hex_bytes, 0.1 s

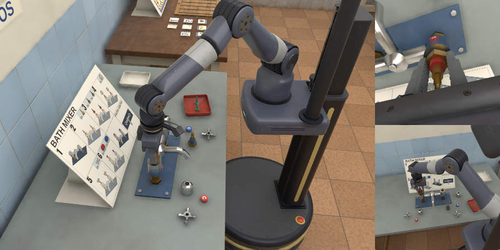R -89 779 732, 0 100 0, -10 0 -100, 29. Base. Camera 1732, 1 66 75, 100 -2 0

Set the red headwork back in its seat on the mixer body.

8008008007FF8089C8FFF800800800
